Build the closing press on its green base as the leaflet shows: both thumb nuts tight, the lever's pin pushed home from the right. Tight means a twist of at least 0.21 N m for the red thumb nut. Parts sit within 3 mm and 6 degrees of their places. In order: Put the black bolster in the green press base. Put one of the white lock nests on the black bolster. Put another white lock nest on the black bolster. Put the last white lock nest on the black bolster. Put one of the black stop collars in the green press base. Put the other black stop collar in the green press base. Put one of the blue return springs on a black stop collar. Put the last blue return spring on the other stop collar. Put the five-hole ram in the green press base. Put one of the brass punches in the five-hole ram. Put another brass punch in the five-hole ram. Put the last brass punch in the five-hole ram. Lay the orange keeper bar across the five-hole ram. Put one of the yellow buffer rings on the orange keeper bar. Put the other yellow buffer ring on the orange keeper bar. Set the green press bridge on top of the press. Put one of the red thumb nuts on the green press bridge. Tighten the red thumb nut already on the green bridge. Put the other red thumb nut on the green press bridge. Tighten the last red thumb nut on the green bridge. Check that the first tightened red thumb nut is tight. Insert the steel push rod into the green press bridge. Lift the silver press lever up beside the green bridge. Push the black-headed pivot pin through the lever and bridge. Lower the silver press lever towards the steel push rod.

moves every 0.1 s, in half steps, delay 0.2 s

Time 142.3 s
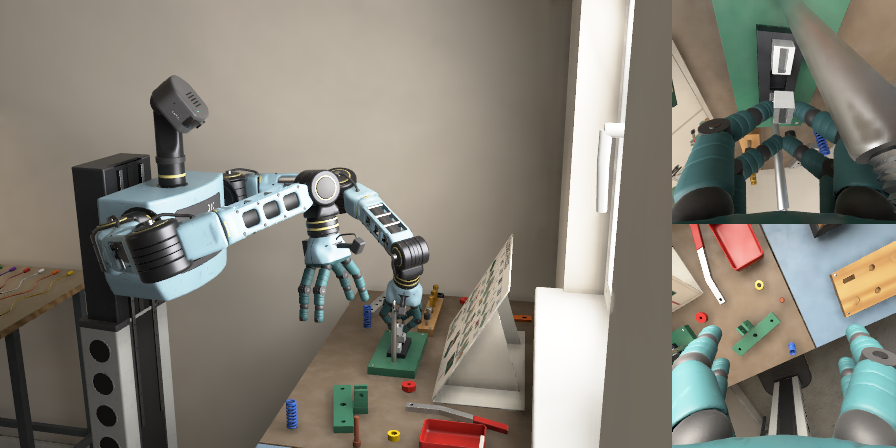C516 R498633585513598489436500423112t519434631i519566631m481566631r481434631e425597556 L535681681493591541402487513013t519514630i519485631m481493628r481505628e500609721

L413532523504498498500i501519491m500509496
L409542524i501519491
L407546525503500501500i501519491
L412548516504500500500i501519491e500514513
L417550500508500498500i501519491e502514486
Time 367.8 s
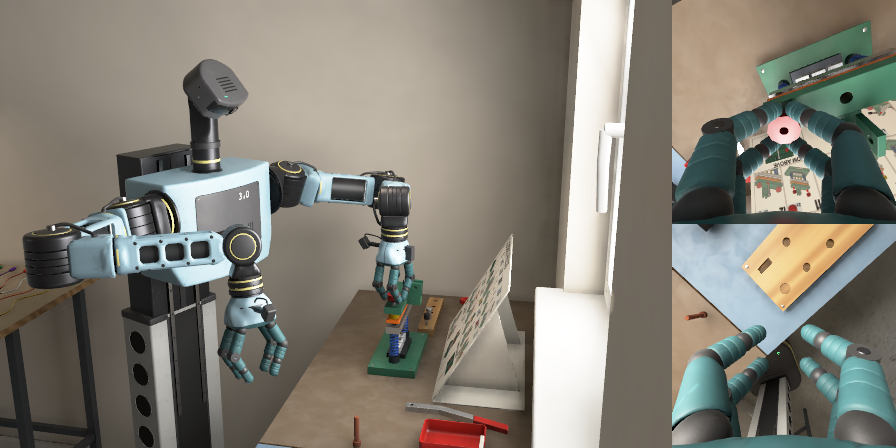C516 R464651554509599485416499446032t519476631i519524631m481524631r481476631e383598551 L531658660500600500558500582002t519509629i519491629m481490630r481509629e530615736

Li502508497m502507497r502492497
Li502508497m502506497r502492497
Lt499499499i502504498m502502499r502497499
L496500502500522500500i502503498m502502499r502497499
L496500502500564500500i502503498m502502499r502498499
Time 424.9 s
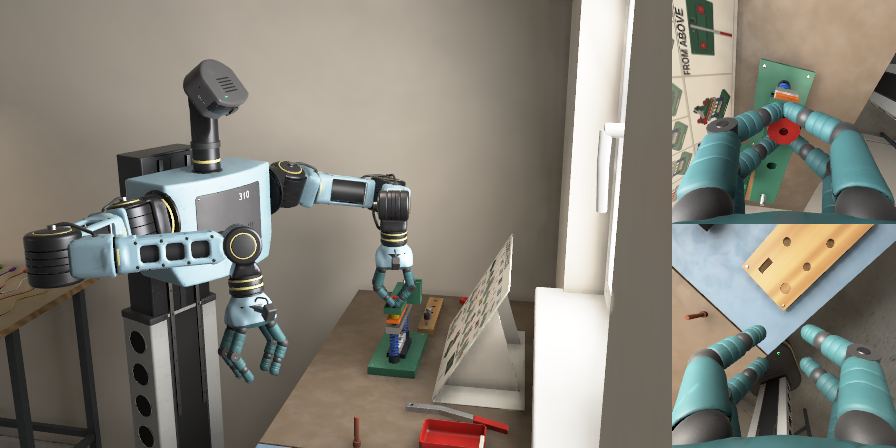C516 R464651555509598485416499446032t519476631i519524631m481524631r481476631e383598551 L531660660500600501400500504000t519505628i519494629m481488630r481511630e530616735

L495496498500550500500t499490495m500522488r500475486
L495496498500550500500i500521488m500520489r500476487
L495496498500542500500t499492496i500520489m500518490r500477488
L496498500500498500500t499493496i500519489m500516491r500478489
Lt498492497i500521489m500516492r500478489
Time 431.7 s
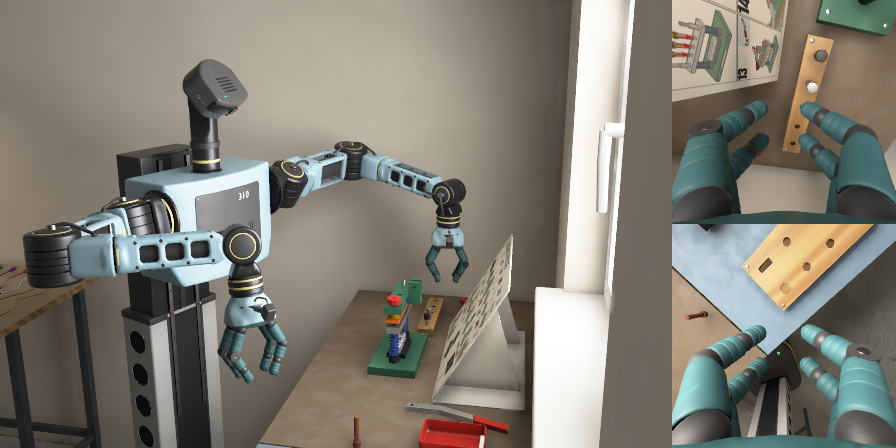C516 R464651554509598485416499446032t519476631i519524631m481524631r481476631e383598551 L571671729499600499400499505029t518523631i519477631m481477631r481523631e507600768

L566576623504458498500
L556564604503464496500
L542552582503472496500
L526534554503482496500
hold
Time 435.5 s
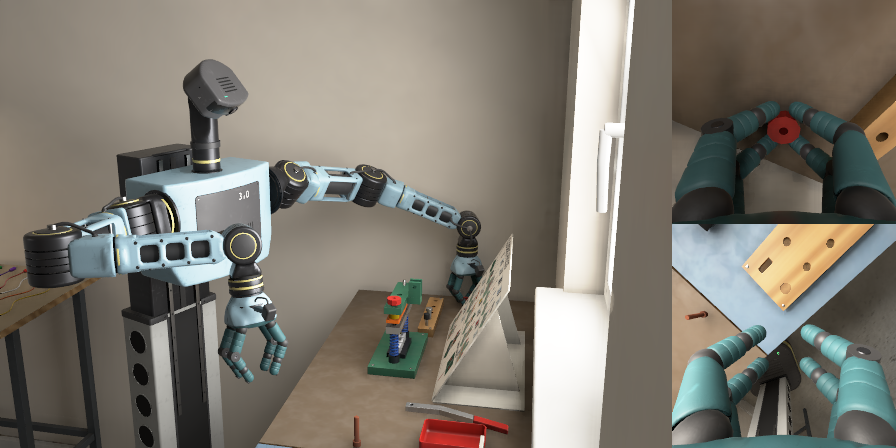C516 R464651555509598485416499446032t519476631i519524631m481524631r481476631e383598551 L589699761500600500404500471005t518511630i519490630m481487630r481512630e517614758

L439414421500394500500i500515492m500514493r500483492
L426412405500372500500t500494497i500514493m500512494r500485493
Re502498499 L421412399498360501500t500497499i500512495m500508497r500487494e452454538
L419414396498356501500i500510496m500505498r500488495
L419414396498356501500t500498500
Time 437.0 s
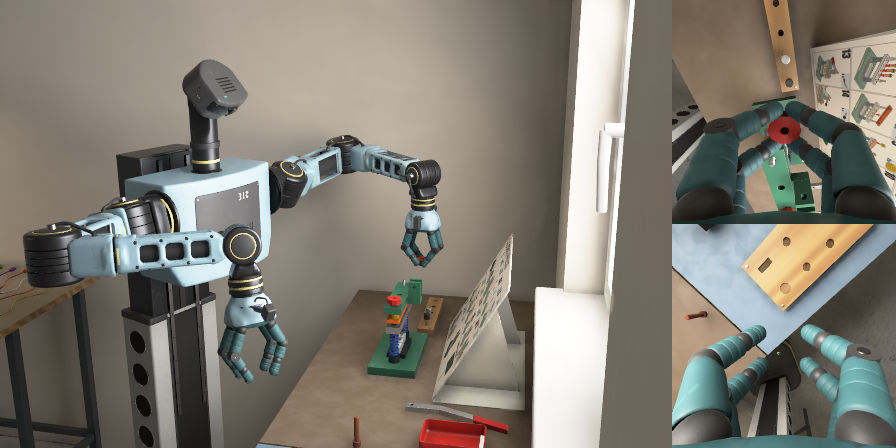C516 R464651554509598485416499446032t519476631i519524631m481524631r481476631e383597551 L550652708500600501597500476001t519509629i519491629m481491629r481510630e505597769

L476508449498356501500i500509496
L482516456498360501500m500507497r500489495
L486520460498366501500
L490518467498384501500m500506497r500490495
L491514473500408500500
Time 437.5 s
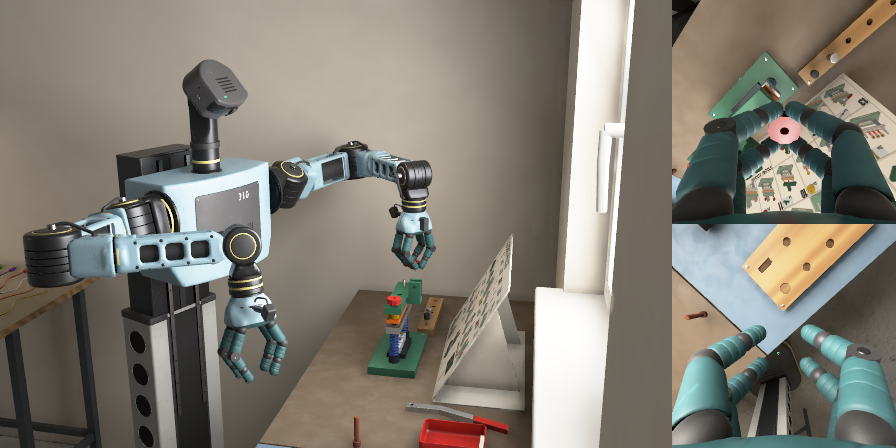C516 R464651554509598485416499446032t519476631i519524631m481524631r481476631e383597551 L545652698500600500579500562001t519509629i519492629m481491629r481510630e510600766

L494508483500438500500
L495504491
hold
hold
hold
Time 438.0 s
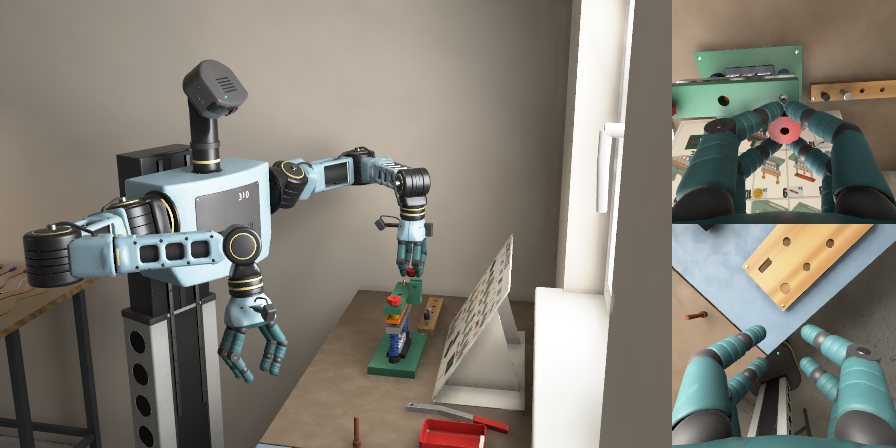C516 R464651554509598485416499446032t519476631i519524631m481524631r481476631e383597551 L544655693500600500530500596001t519509629i519492629m481491628r481510630e514604763

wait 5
L496500502
hold
hold
hold
L488500504500498500500
L480500506
L475500508499500503500
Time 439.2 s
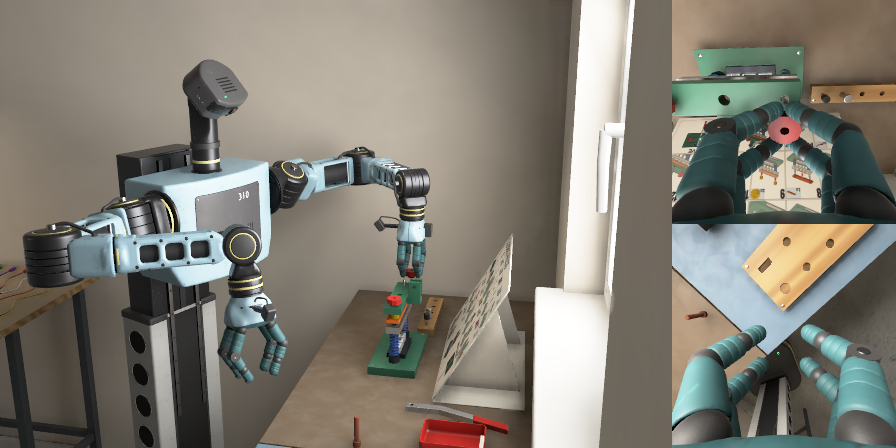C516 R464651554509598485416499446032t519476631i519524631m481524631r481476631e383597551 L544655693500600500528500596001t519509629i519492629m481491628r481510630e513604763

L475498508499500503500
L481498507
L488500504
L492504502
L496506500
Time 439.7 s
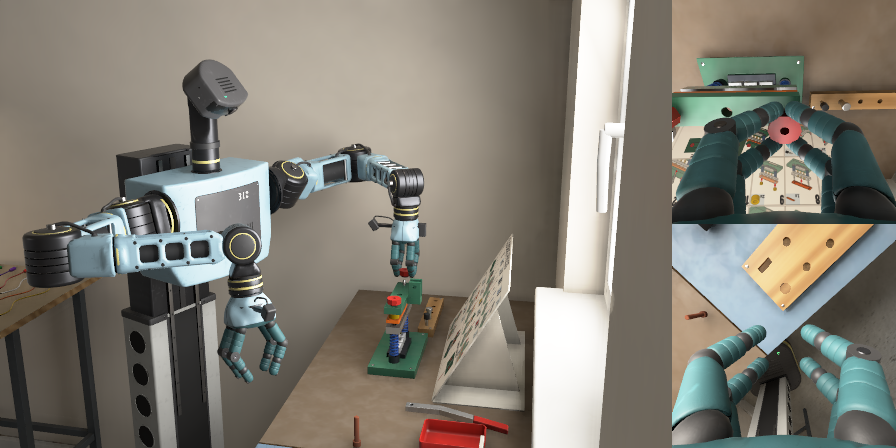C516 R464651554509598485416499446032t519476631i519524631m481524631r481476631e383597551 L540655694499600500527501596001t519509629i519492629m481491628r481510630e511601765

hold
L498502501
hold
hold
hold
L498502501
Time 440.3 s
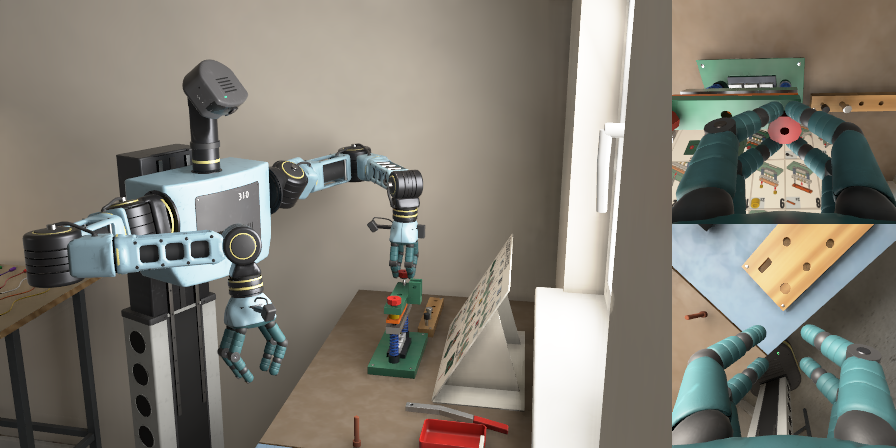C516 R464651554509598485416499446032t519476631i519524631m481524631r481476631e383597551 L539656694499600500527501596001t519509629i519492629m481491628r481510630e511601765

L498504501
L498508501
L498510501
L498510501
L498510501
L496510502
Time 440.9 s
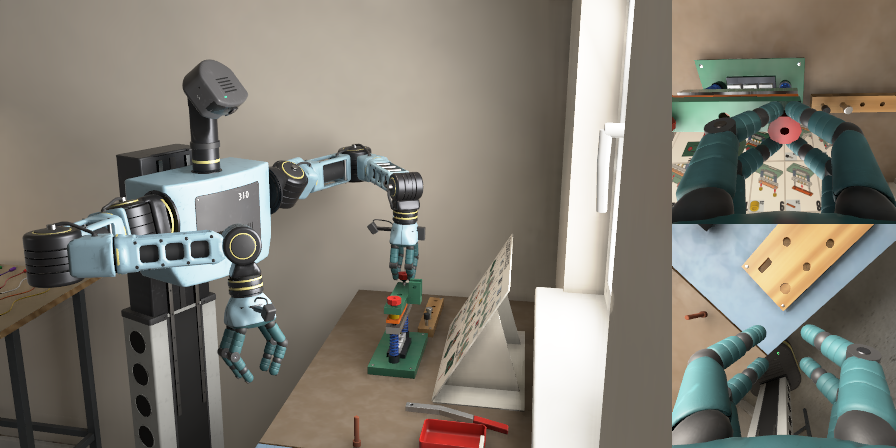C516 R464651554509598485416499446032t519476631i519524631m481524631r481476631e383597551 L539658694499600500527501596001t519509629i519492629m481491628r481510630e511602765

L498508501
L497504499
L496502500
L496500500
hold
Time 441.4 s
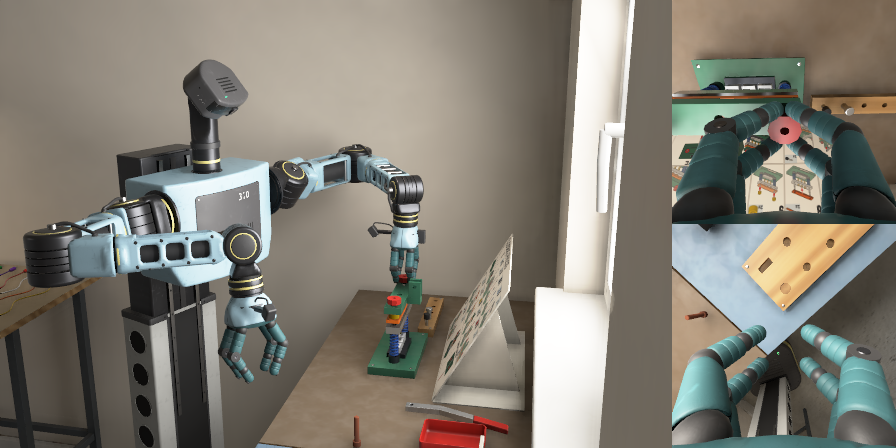C516 R464651555509598485416499446032t519476631i519524631m481524631r481476631e383597551 L539659694499600500527501596001t519509629i519492629m481491628r481510630e511602765

hold
L496500500500544500500
L496500500500590500500
L496500500500626500500
L496500500500640500500
L497500499500644500500t499496498i500509495m500507497r500488495
L497500499500646500500
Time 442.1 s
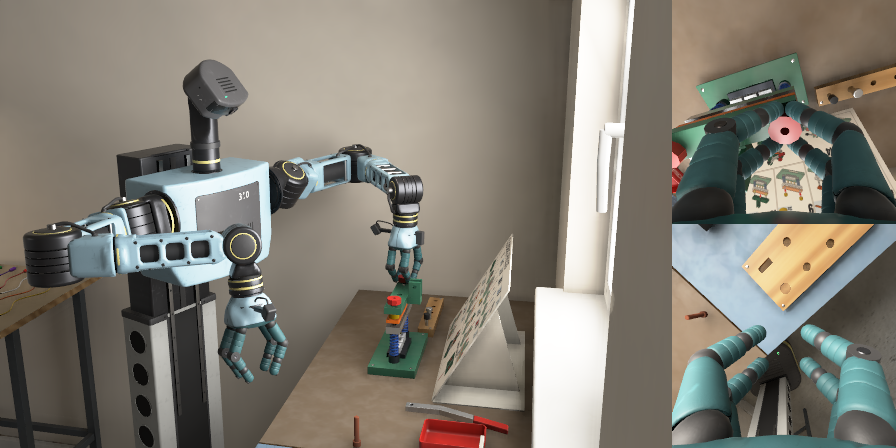C516 R464651555509598485416499446032t519476631i519524631m481524631r481476631e383597551 L539659694499600500560501580001t519509629i519492629m481492628r481510630e511602765

L497500499500648500500
L497500499500648500500i500510495
L497498499500648500500
L497498499500648500500t499495499i500511495m500508497r500487495
L497498499500648500500t499495498r500487494
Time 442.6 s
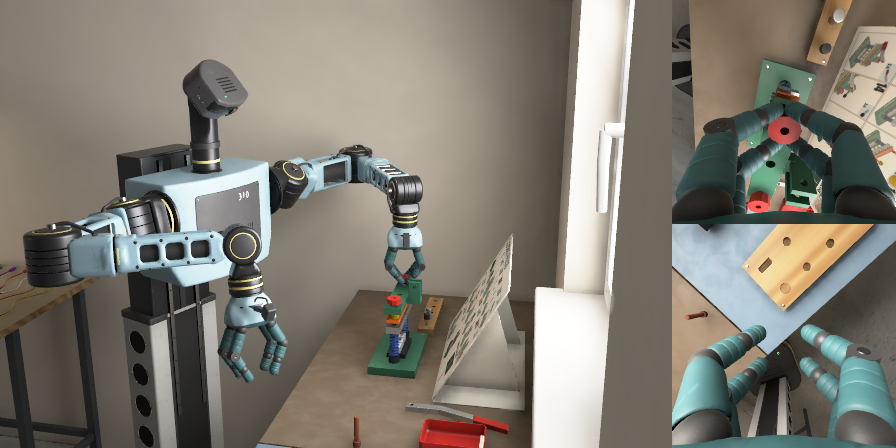C516 R464651555509598485416499446032t519476631i519524631m481524631r481476631e383597551 L539659694499600501600501491001t519508628i519492629m481492628r481510630e512602765

L497498499500648500500
L496500500500648500500t499496498i500511495m500508497r500488495
L496500500500646500500t499497499i500510496m500507497r500490496
L495498498500646500500t499498499i500509496m500506497
L495498498500648500500m500505498r500491496
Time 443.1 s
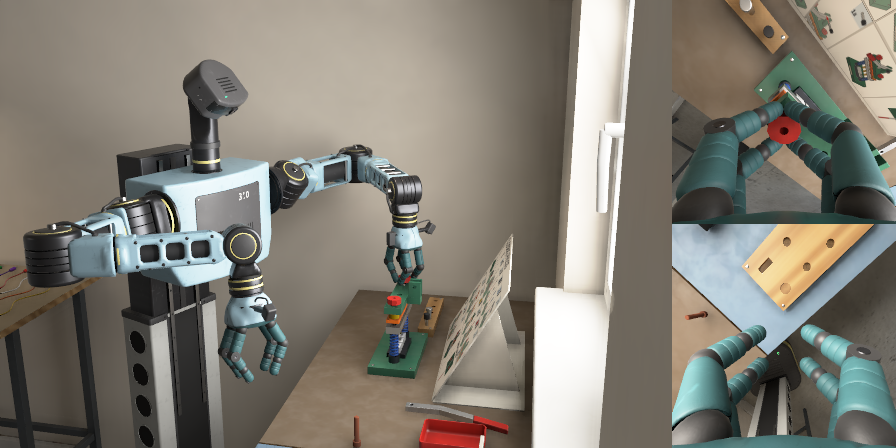C516 R464651555509598485416499446032t519476631i519524631m481524631r481476631e383597551 L539659694500600501535501406000t519508628i519491629m481492628r481510630e511602765

L496498500500648500500i500508496
L496498500500648500500
L496498500498648501500
L496498500498648501500
L496498500498646501500
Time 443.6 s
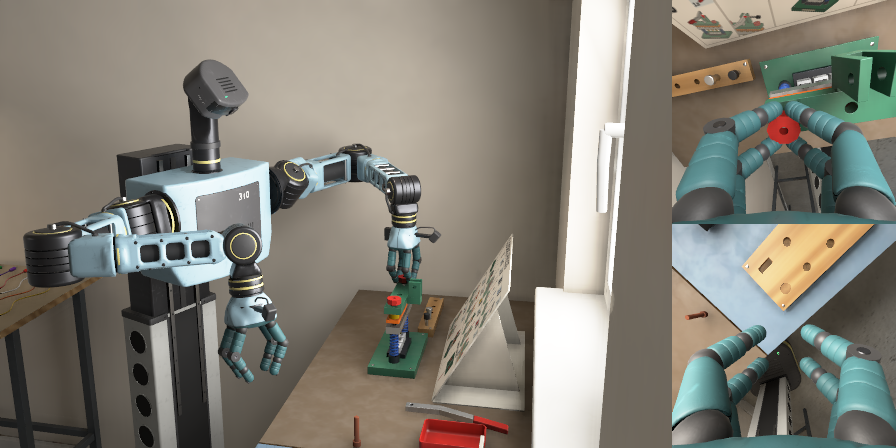C516 R464651555509598485416499446032t519476631i519524631m481524631r481476631e383597551 L539659694501600501447501415001t519508628i519491630m481491629r481510630e511601765

L497498499500646500500
L497498499500646500500
L497498499500646500500
L497498499498646501500i500510496m500507497r500490496
L497498499498640501500
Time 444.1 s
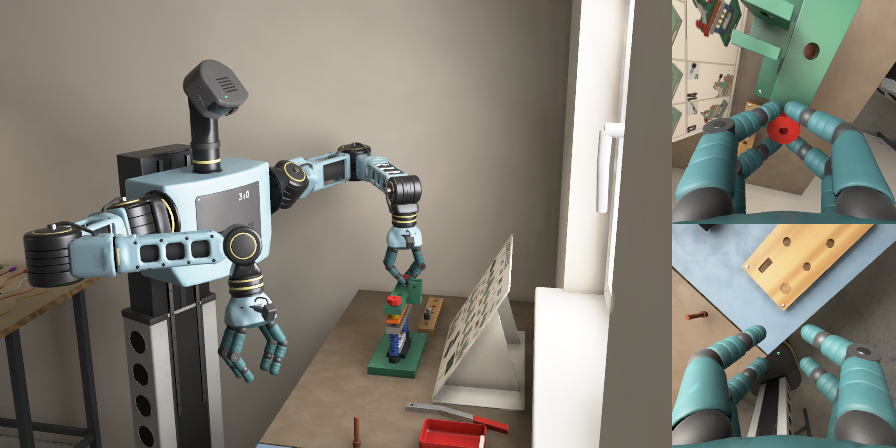C516 R464651555509598485416499446032t519476631i519524631m481524631r481476631e383597551 L539659694501600499400501502001t519508628i519491630m481491629r481509630e511600766

L497498499500602500500
hold
L496498500500524500500
hold
hold
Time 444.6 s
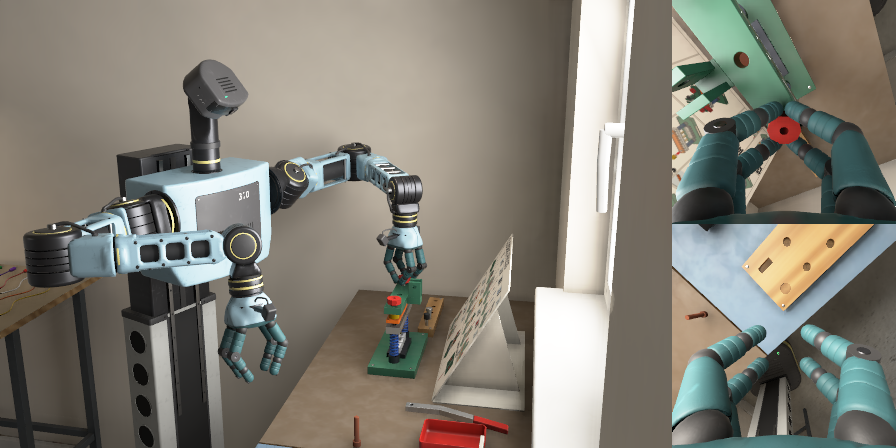C516 R464651555509598485416499446032t519476631i519524631m481524631r481476631e383597551 L540659694500600499433500574001t519508629i519491630m481491628r481510630e511600766

hold
hold
L496498500500496500500t499499499i500507496m500504498r500492496
L496498500500494500500t499505501i500499499m500498500r500500499
L496498500500494500500t499511502i500490501m500490502r500509501
L496498500500486500500t499513503i500487502m500488503r500512502
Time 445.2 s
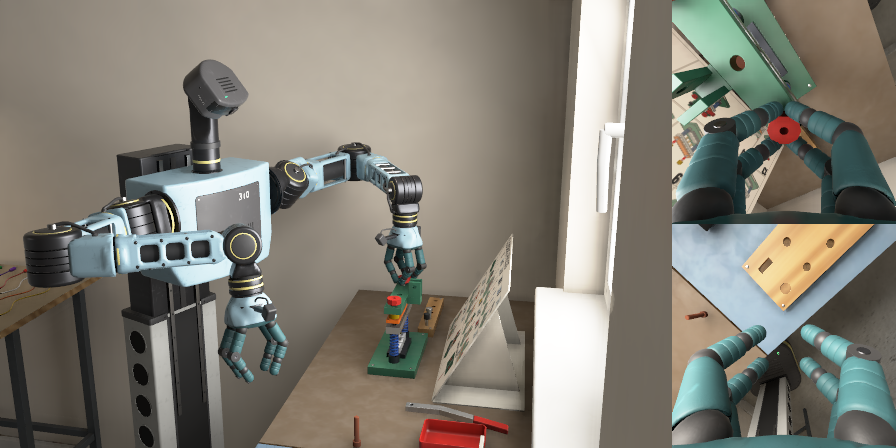C516 R464651555509598485416499446032t519476631i519524631m481524631r481476631e383597551 L539659694500600499436500577001t519508629i519491630m481491629r481510630e511600766

L496498497500452500500t500512502i500486502m500486503r500513502
L497498499500412500500t500506501m500488502
L500500500500380500500t500501500i500497500m500495500r500503500
L498500501499362498500m500499500
L498500501499354498500m500502500
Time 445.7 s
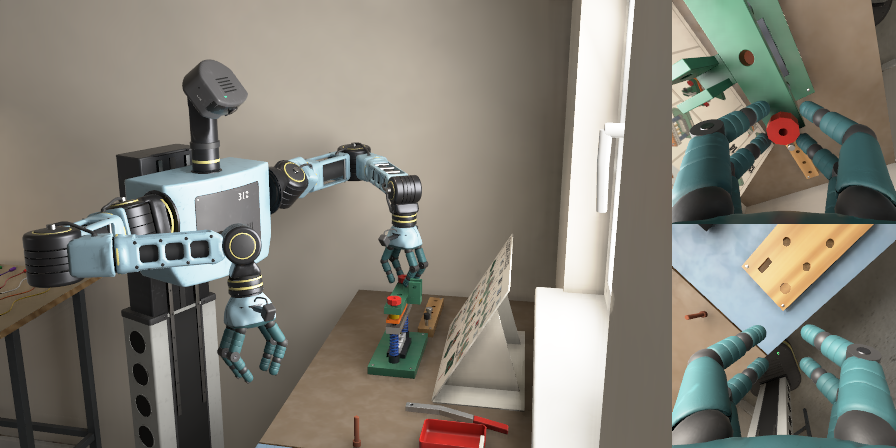C516 R464651554509598485416499446032t519476631i519524631m481524631r481476631e383597551 L539659694500600499416500553030t519523631i519477631m481476631r481522631e511600765

L498498501500350500500
L498498501500350500500
L498500501500350500500
L498500501500350500500
L498500501500350500500
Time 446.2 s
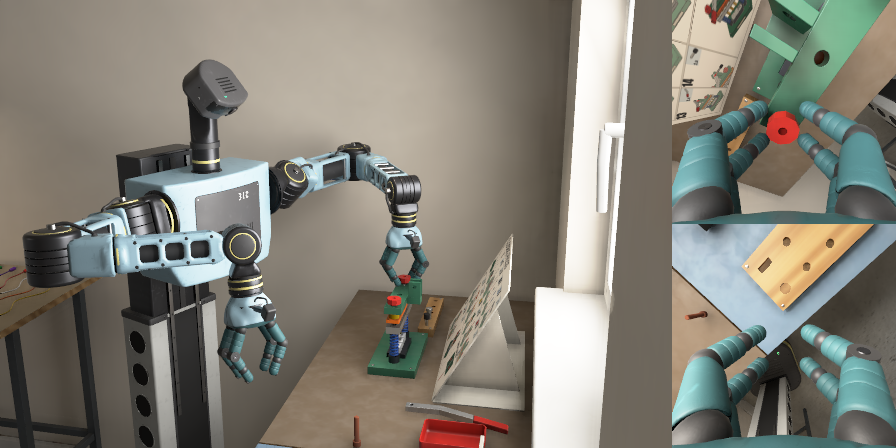C516 R464651554509598485416499446032t519476631i519524631m481524631r481476631e383597551 L539659694501600499410500456028t518522631i519477631m481477631r481522631e511600765

L498498501500350500500
L498498501500350500500
L498498501500350500500
L498500501500350500500
L498500501500350500500
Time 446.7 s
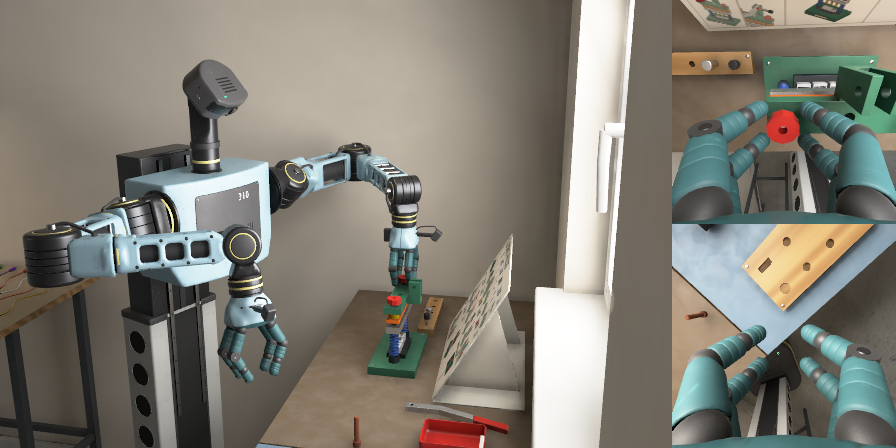C516 R464651554509598485416499446032t519476631i519524631m481524631r481476631e383597551 L539659694501600500483500401028t518522631i519477631m481478631r481522631e511601765

L498500501500350500500
L498498501500350500500
L498498501500350500500
L498498501500350500500
L498500501500350500500
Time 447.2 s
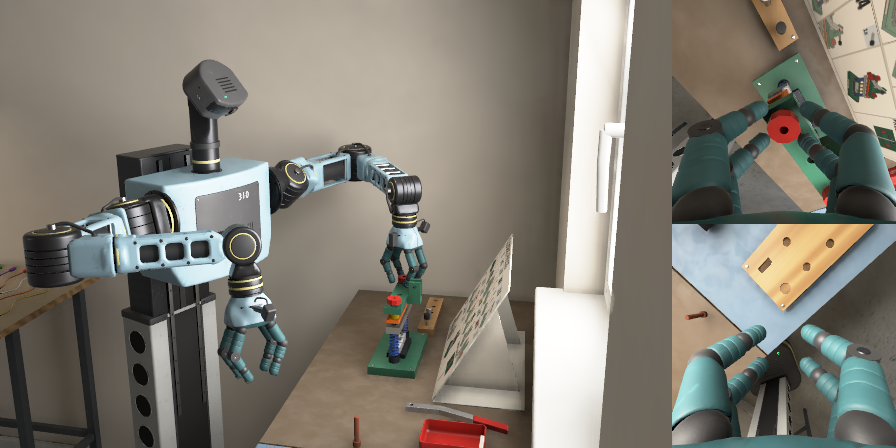C516 R464651554509598485416499446032t519476631i519524631m481524631r481476631e383597551 L539659694500600500577500437028t518522631i519477631m481478631r481522631e511601765

L498500501500350500500
L498500501500350500500
L498500501500350500500
L498500501500350500500
L498498501500350500500
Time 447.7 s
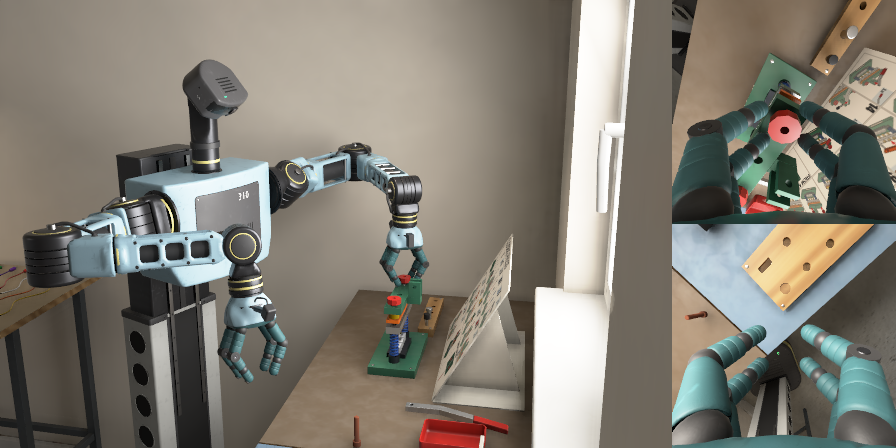C516 R464651554509598485416499446032t519476631i519524631m481524631r481476631e383597551 L539659694500600500593500536028t518522631i519477631m481478631r481522631e511600765

L498498501499356498500
L498498501499396498500
hold
L498498501500476500500
hold
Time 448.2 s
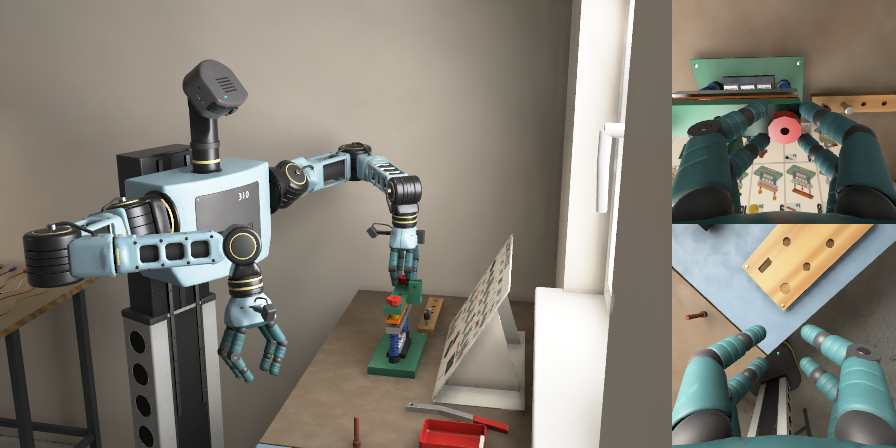C516 R464651554509598485416499446032t519476631i519524631m481524631r481476631e383597551 L539659694500600500522500598028t518522631i519477631m481478631r481522631e511600765

hold
L498500501
hold
Lt500495500i500505500m500506500r500495500
L498500501500504500500
Lt500495500i500505500r500495500
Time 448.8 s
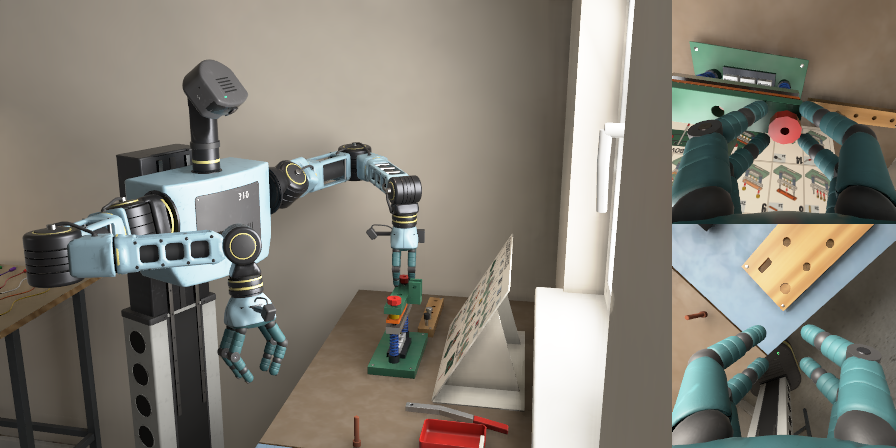C516 R464651554509598485416499446032t519476631i519524631m481524631r481476631e383597551 L539659694500600500511500599027t518521631i519478631m481478631r481522631e511600765

L498498501500506500500t500495500i500505500m500506500r500495500
L498498501500528500500t500495500i500505500m500506500r500495500
L498498501500568500500t500495500i500505500m500506500r500495500
L498500501500604500500t500495500i500505500r500495500
L498500501500626500500t500499499i500501499m500502499r500498499
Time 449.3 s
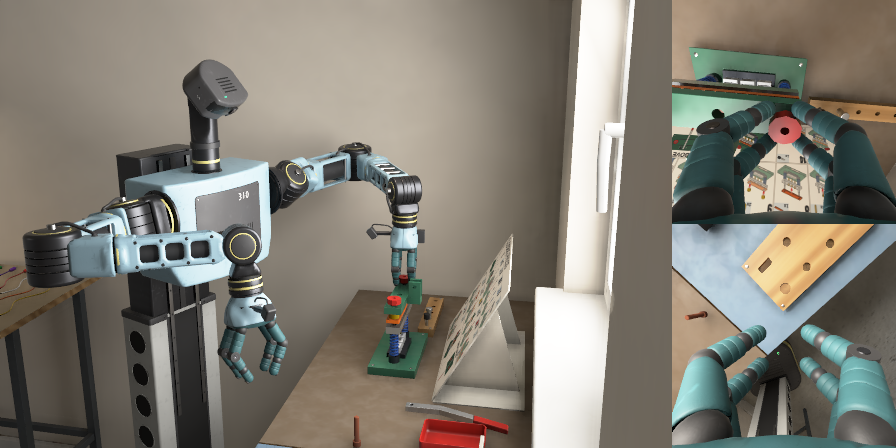C516 R464651554509598485416499446032t519476631i519524631m481524631r481476631e383597551 L539659694500600500521500598013t518514631i519485631m481486631r481515631e511600765

L498500501500634500500t500495498i500508497m500509496r500491496
L498498501500638500500t500490495i500515493m500517492r500484492
L498498501500638500500t500488494i500519491m500520490r500480490
L498498501500640500500t499488494i500518490m500520489r500481490
L498496501500640500500i500517491m500518490r500482491
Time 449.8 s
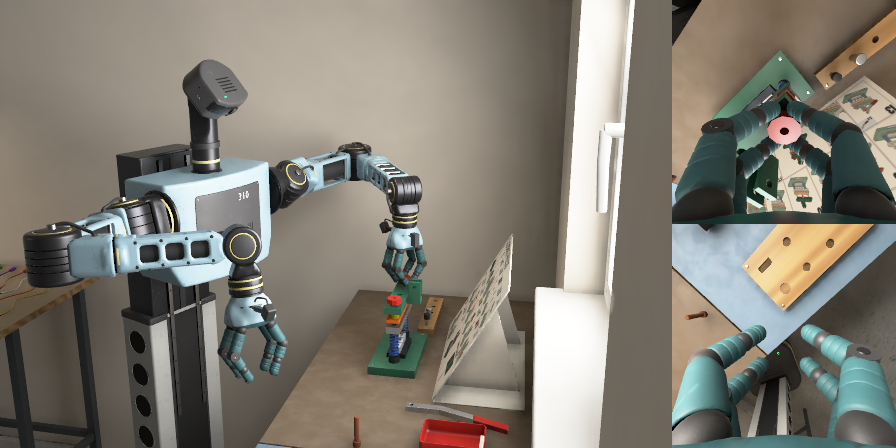C516 R464651554509598485416499446032t519476631i519524631m481524631r481476631e383597551 L539660694500600500588500547004t519510630i519489630m481491630r481511630e511600765

L498496501500638500500i500517491
L497496499500638500500t499490495i500517491m500518490
L497496499500638500500r500482491
L497496499500640500500
L497496499498640501500
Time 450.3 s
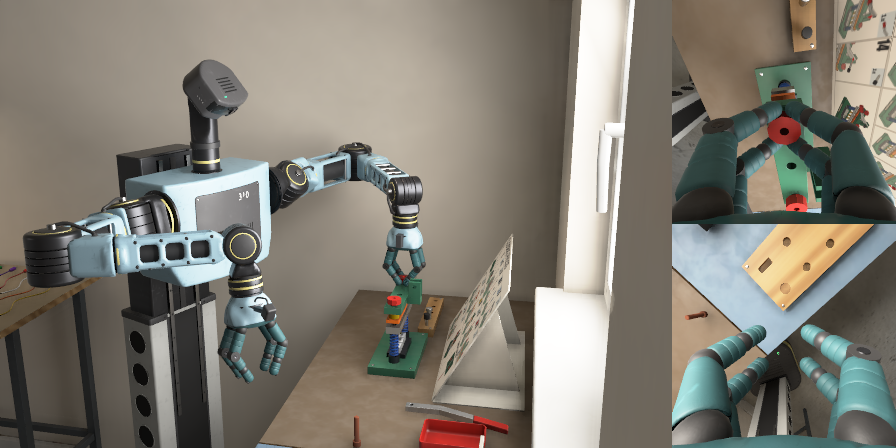C516 R464651555509598485416499446032t519476631i519524631m481524631r481476631e383597551 L539660694499600500589501454002t519509629i519490629m481492630r481510630e511600765

L497496499497640499500
L497496499497638499500
L497496499499638498500
L497496499500638500500
L497496499500640500500
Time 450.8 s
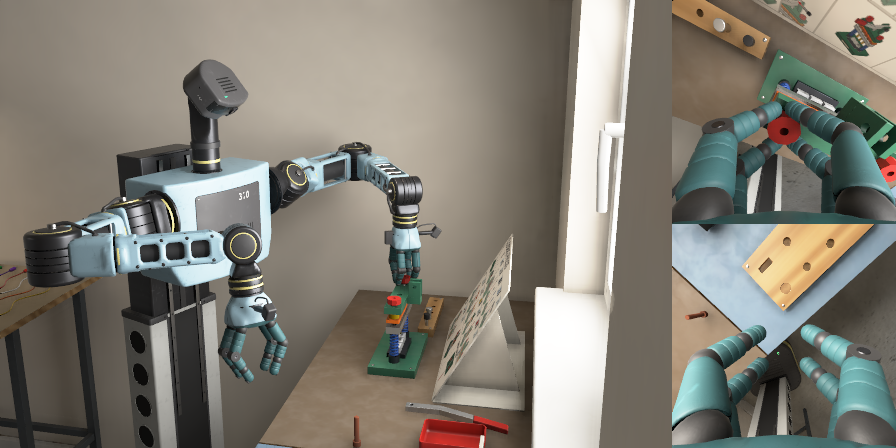C516 R464651555509598485416499446032t519476631i519524631m481524631r481476631e383597551 L539660694500600500511500401002t519508629i519490629m481492630r481510629e511600765

L497496499500640500500
L497496499500640500500
L497494499500638500500
L497494499500638500500e503508501
L497496499500638500500
